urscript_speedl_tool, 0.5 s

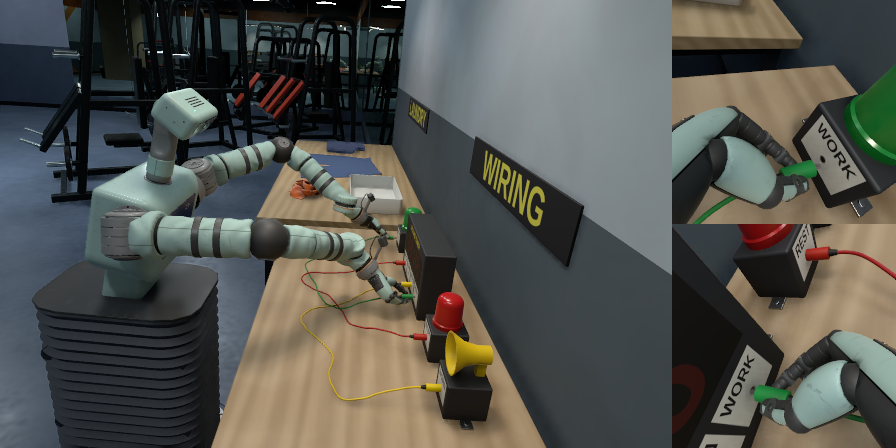R 221 610 1077, 80 47 38, 11 50 -86, 2, tips 13 29 104, 13 50 105, 6 38 53. L 218 609 1495, 75 52 -40, -20 -40 -89, 3, tips 13 -28 104, 13 -49 106, 6 -38 52. Base. Camera 652, 2 36 93, 100 -6 0

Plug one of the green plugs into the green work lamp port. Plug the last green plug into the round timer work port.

speedl(in_tool([0.000, 0.000, 0.000, 0.00, 0.00, 0.00]), a=5) # right
rq_move(255) # right
set_thumb([0.000, 0.000, 0.000]) # right
set_index([0.000, 0.000, 0.000]) # right
set_middle([0.000, 0.000, 0.000]) # right
speedl(in_tool([-0.011, 0.003, -0.014, 0.00, 0.00, 0.00]), a=5) # left
rq_move(255) # left
set_thumb([-0.002, 0.016, 0.006]) # left
set_index([-0.003, -0.014, 0.008]) # left
set_middle([0.000, 0.000, 0.000]) # left
set_base([0.000, 0.000, 0.000])
